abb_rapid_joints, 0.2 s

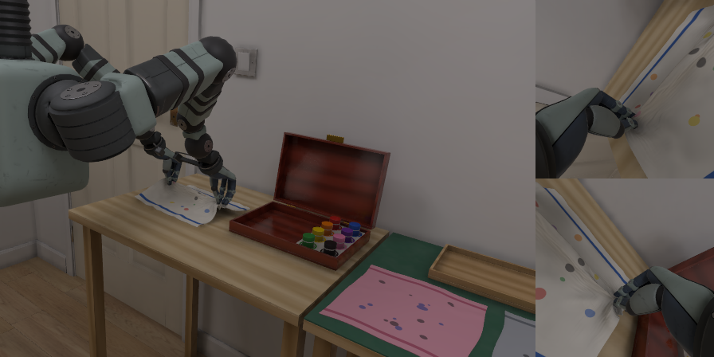R joints 113 -2 41 91 44 16 5, 560 -28 43, 0 -1 -100, 100 -4 1, 0, tips 12 33 104, 18 43 106, 3 41 106, -10 38 102. L joints 116 27 34 102 28 20 -25, 566 186 42, 0 0 -100, -100 6 0, 0, tips 14 -32 104, 19 -43 106, 3 -40 105, -11 -38 102. Torso joints 690. Base. Camera -276 -797 470, 77 56 -30, 61 -79 8
T_ROB_R: MoveAbsJ [112.6,-2.4,41.5,91.2,43.9,15.8,5.2], vmax, fine, tool0;
T_ROB_R: g_MoveTo 0.0;
T_ROB_R: Set_thumb [11.6,33.5,104.2];
T_ROB_R: Set_index [17.8,42.6,105.6];
T_ROB_R: Set_middle [3.1,41.4,105.8];
T_ROB_R: Set_ring [-10.5,38.4,102.5];
T_ROB_L: MoveAbsJ [115.5,27.4,34.2,101.6,28.3,19.7,-25.3], vmax, fine, tool0;
T_ROB_L: g_MoveTo 0.0;
T_ROB_L: Set_thumb [13.5,-31.7,104.3];
T_ROB_L: Set_index [18.6,-42.8,105.7];
T_ROB_L: Set_middle [3.5,-39.9,104.6];
T_ROB_L: Set_ring [-10.8,-38.3,102.3];
Set_torso [689.7];
Set_base [0.0,0.0,0.0];

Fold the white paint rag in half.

T_ROB_R: MoveAbsJ [117.7,-0.2,44.7,92.9,46.8,11.8,4.1], vmax, fine, tool0;
T_ROB_R: Set_thumb [19.7,73.8,76.3];
T_ROB_R: Set_index [14.7,17.3,90.9];
T_ROB_R: Set_middle [4.7,27.0,97.0];
T_ROB_R: Set_ring [-10.5,38.8,102.4];
T_ROB_L: MoveAbsJ [121.9,28.1,35.2,103.4,32.2,15.2,-23.6], vmax, fine, tool0;
T_ROB_L: Set_thumb [19.3,-72.4,77.3];
T_ROB_L: Set_index [13.9,-15.4,89.6];
T_ROB_L: Set_middle [4.5,-28.5,97.6];
T_ROB_L: Set_ring [-10.7,-38.8,102.3];
Set_torso [691.3];
